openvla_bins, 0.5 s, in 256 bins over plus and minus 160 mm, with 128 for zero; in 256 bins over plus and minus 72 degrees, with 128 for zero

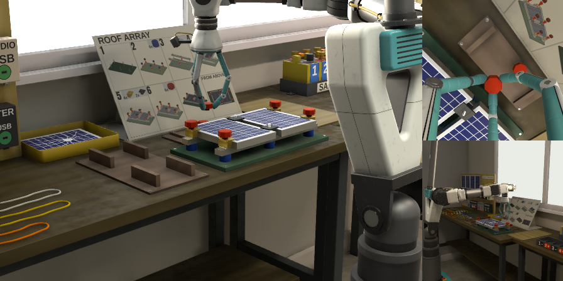R -12 -96 1883, 0 96 29, 46 -26 85, 24, tips 0 -17 199, 17 10 199, -16 10 199. Base. Camera 525, 0 -96 -29

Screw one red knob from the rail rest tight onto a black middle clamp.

167 124 90 128 62 108 14 128 128 128 128 128 128 128 128 128 128 128 128
